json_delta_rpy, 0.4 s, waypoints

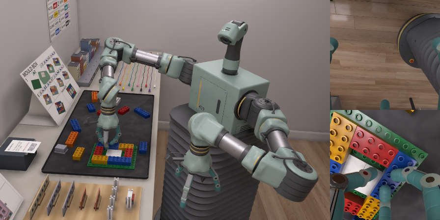R 457 -214 41, 5 6 -100, -56 -82 -8, 22, tips 0 -22 147, 16 9 143, -15 9 143. L 370 258 133, 0 0 -100, 0 -100 0, 142, tips 0 82 147, 71 -41 147, -71 -41 147. Base. Camera 926 828 843, -52 -71 -48, -83 55 8

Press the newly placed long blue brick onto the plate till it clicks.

{"right": {"position": {"x": 0.2, "y": 0.1, "z": -9.9}, "rotation": {"roll": 0.4, "pitch": 0.5, "yaw": 0.1}, "grip": 0.27, "thumb": {"thumb_x": 0.0, "thumb_y": 0.1, "thumb_z": 0.0}, "index": {"index_x": 8.7, "index_y": 5.2, "index_z": 7.1}, "middle": {"middle_x": -11.3, "middle_y": 6.3, "middle_z": 8.2}}, "left": {"position": {"x": 2.2, "y": -0.3, "z": -0.5}, "rotation": {"roll": 0.0, "pitch": 0.1, "yaw": 0.0}}, "base": {"forward": 0.1, "left": 0.1, "turn_left": 0.0}}
